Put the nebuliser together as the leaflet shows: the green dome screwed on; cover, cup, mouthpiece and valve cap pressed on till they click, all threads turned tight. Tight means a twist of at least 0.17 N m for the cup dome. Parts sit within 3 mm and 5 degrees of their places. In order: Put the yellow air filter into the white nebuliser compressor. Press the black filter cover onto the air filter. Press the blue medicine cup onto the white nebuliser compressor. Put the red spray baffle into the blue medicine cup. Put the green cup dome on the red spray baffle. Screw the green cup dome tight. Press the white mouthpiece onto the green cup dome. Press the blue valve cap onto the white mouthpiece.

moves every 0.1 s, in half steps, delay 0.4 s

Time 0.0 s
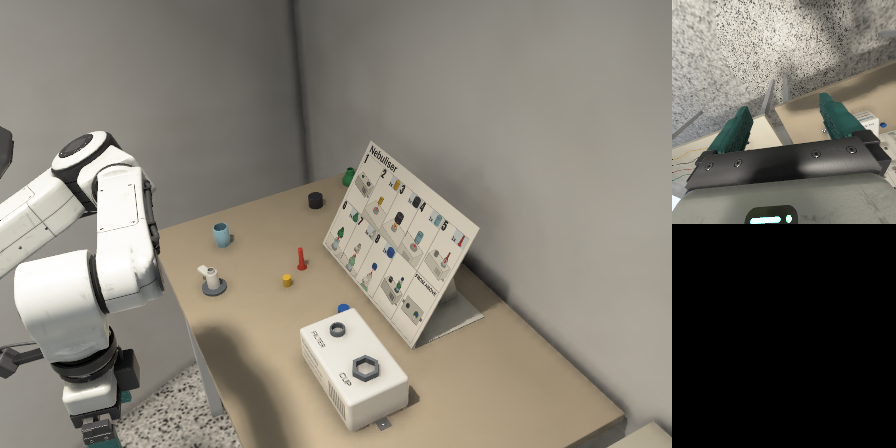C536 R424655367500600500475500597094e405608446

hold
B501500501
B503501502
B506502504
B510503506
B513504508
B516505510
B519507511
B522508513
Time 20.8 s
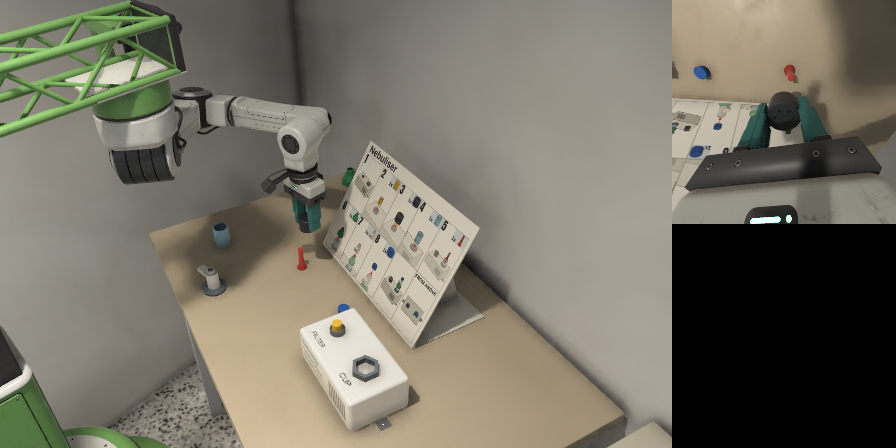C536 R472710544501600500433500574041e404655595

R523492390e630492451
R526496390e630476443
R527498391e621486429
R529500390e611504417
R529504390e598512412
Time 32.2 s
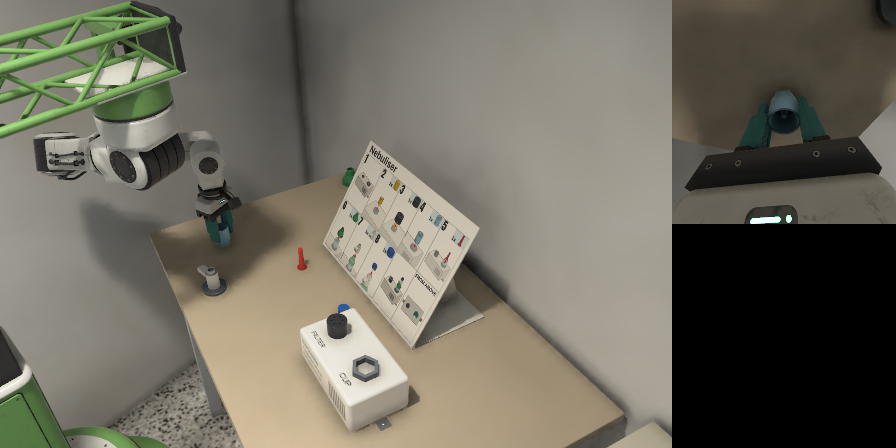C536 R412737574500600501445500417039e332662559

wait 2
R506472495
R518446487e507476520
R543438470e528484542
R567446455e554504559
R583456443e580520571
R588464440e598526574
R589470438500504500500e613530572
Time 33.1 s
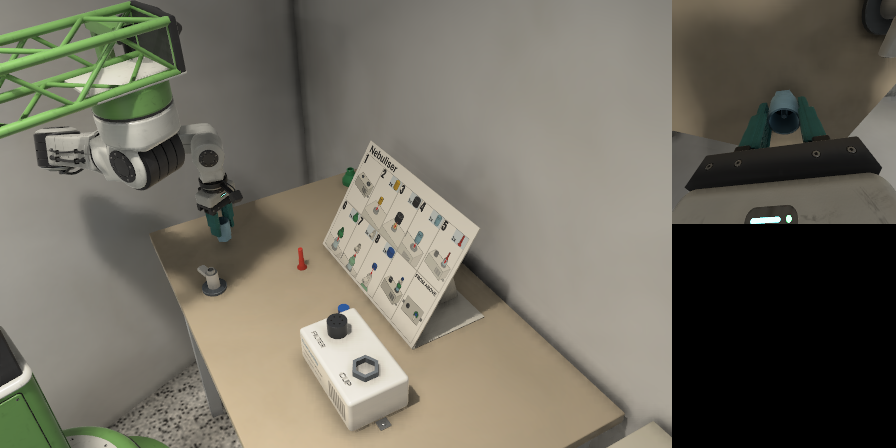C536 R415730572500600501445501416039e333660561

R591474437499508498500e629528566
R592478436499518498500e639524559
R592482436500528500500e648518552
R592484436500534500500e653512539
R592484436500536500500e653504526
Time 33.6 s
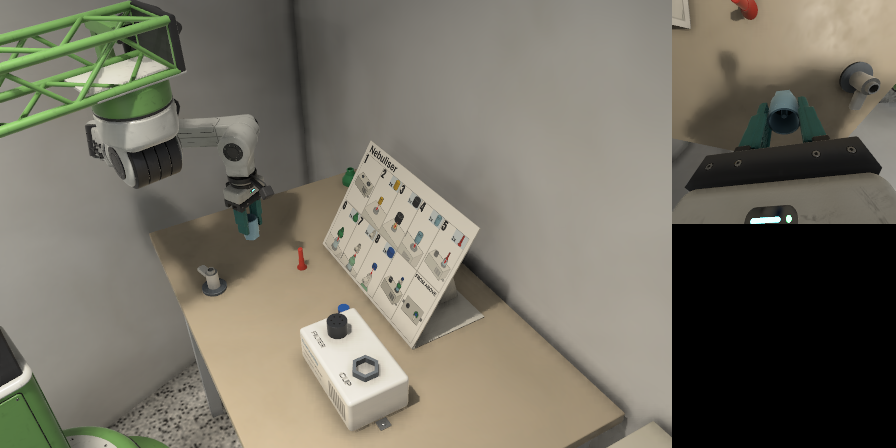C536 R437719557500600501443500418039e355664579

R591486434500538500500e651500512
R590486433499540498500e645498499
R587486430499540498500e641492489
R586486428499538498500e636488477
R582486424500538497500e631486465
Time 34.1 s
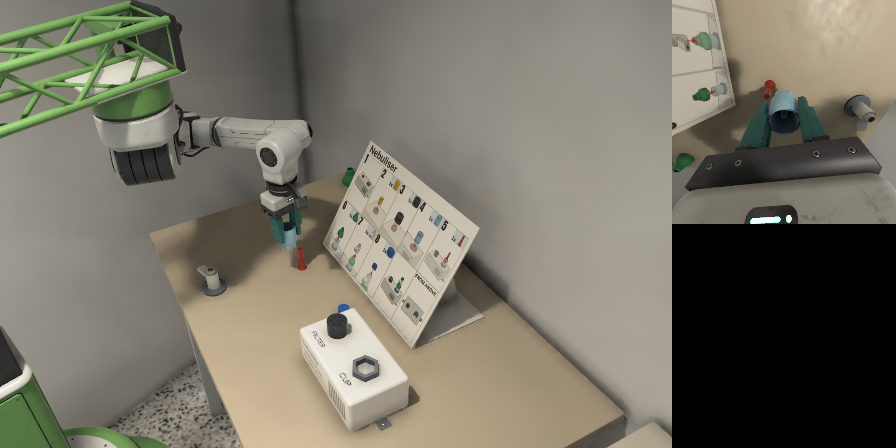C536 R464714538499600501421500439039e403668591

R578484419500538497500e625484458
R573484416500540500500e618484450
R567484413500540500500e612482443
R559486406499538498500e602480438
R551486400499538498500
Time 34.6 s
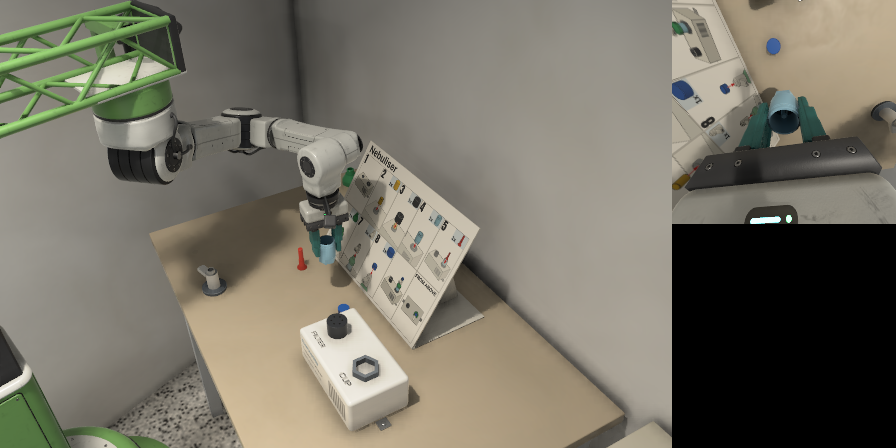C536 R485711520500600501405500468039e433666587

R539486395499538498500
R526486393499538498500
R511486390500538500500e574482417
R501488388502538499500e568480414
R494492386500538497500e560486408
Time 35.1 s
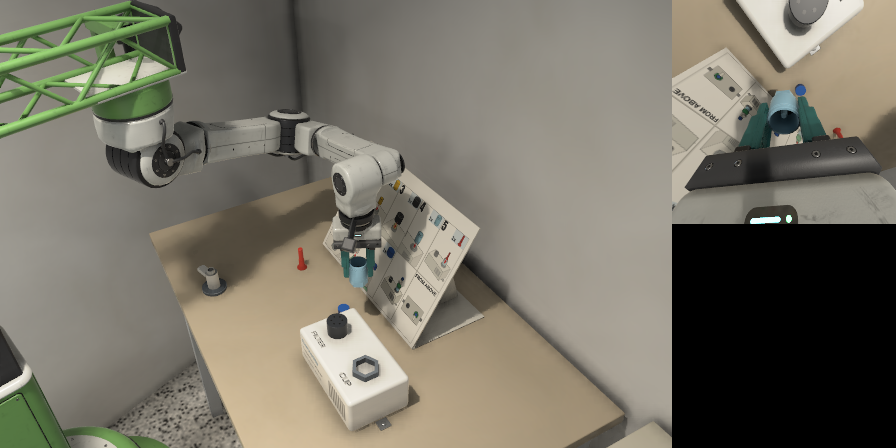C536 R502707492500600500400500507039e468660566

R491496389499536498500e550492409
R491504392498530501500e542498405
R492514399498522501500e533502410
R493526424
R495532454499504498500
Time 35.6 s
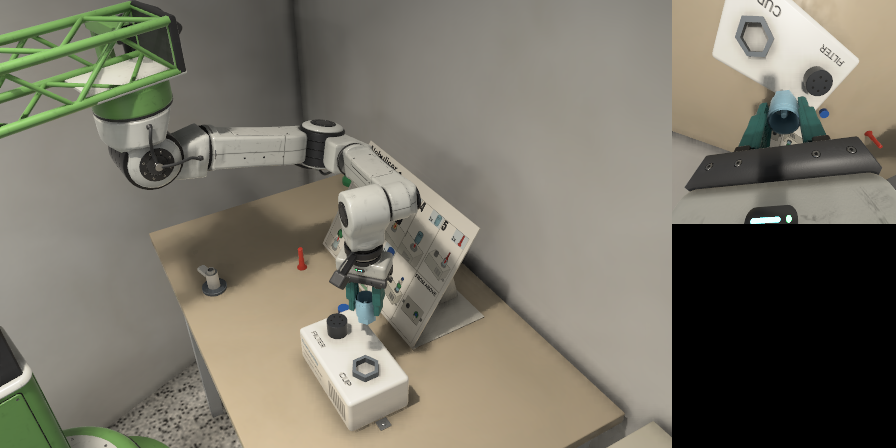C536 R502704462501600501409501541039e485656542

R497524479
hold
hold
hold
hold
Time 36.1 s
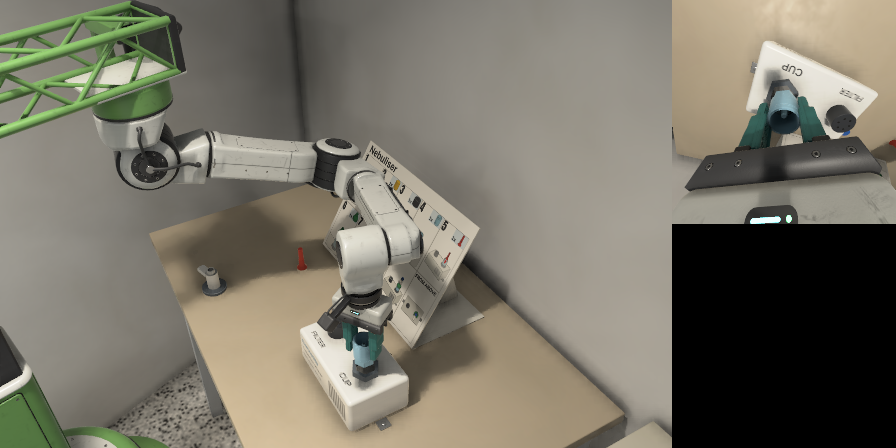C536 R501710445501600500414501551039e490659526

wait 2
R501502502
R503504503
R503508503503498500500
R503510500
R502510499500500500500
R500510500
R500510500
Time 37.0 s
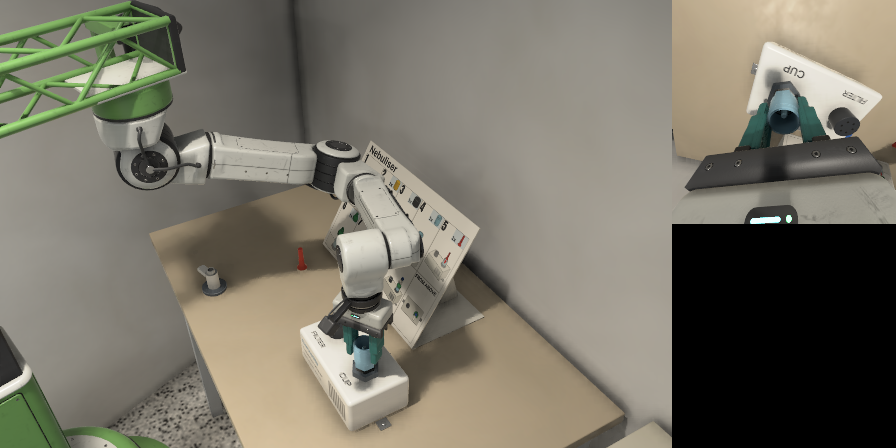C536 R501711445501600500414501551039e490659527

R500512500
R500512500
R500510500
R500510500
R500510500
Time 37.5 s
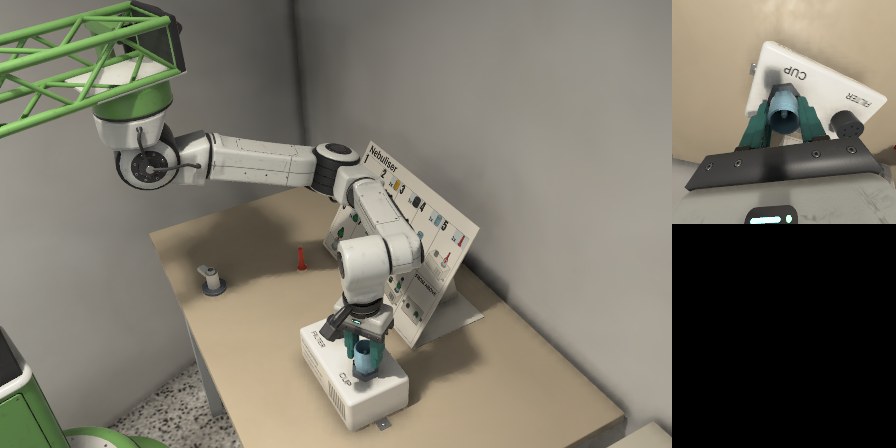C536 R501714445500600500414500550039e489661526

R500512500
R500516500
R500518500
R501522502
R501522502
R500500500
hold
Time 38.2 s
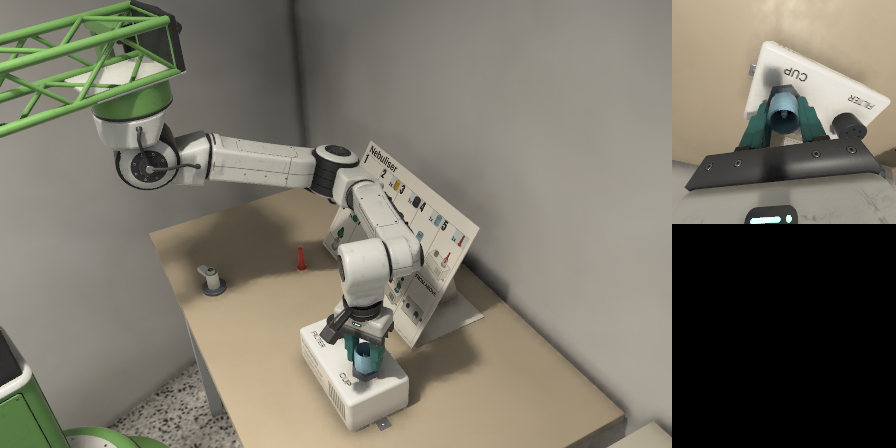C536 R501716445500600500414500550039e489662526

hold
hold
hold
hold
R501498502
hold
